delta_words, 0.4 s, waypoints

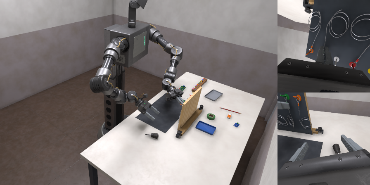R 167 907 1134, 80 41 -43, -35 -25 -90, 110. L 365 854 1212, 51 26 -82, 85 0 52, 3. Base. Camera 1031, 3 54 84, 100 -6 0

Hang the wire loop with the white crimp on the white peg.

R right 0 L right 0 tipaway 0 open 21
